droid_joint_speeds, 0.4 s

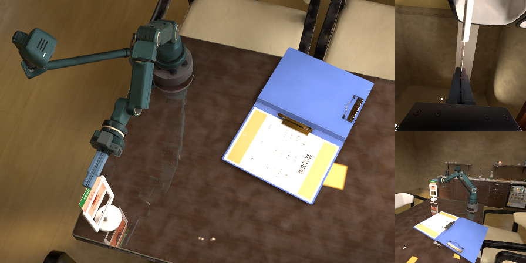R joints 39 35 85 22 -30 -19, 375 -408 277, 64 -76 -4, 76 64 0, 0. Camera 1002 -355 1619, -41 17 -89, 48 88 -5

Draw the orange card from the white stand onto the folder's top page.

[0.02, -0.28, -0.38, 0.66, 0.46, -0.72, 0.97]
